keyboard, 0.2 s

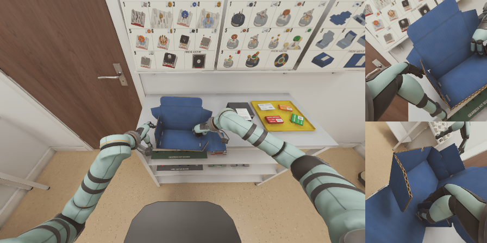R 82 535 363, -2 97 22, -99 -4 11, 0, tips 15 32 104, 17 42 104, 3 41 103. L -132 456 300, 25 94 22, -3 23 -97, 81, tips 13 11 103, 18 -89 104, 4 -89 105. Base. Head 0 45. Camera 550, 0 76 65, 100 0 0

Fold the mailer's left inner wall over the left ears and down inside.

L> d15 f5 s1 i5 e2 j1
